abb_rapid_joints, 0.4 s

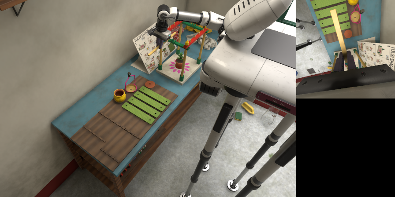R joints 81 106 -74 112 -71 95 -54, 654 -158 381, 8 0 -100, 100 -2 8, 11. Torso joints 687. Base. Camera 53 775 1189, 38 -52 -76, -81 -59 -1
MoveAbsJ [81.1,106.2,-73.6,111.9,-71.1,94.6,-54.5], vmax, fine, tool0;
g_MoveTo 11.0;
Set_torso [687.2];
Set_base [0.0,0.0,0.0];

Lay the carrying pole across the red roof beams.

MoveAbsJ [92.3,103.6,-73.2,105.6,-75.7,92.3,-71.4], vmax, fine, tool0;
g_MoveTo 0.0;
Set_base [-0.2,-0.2,0.0];
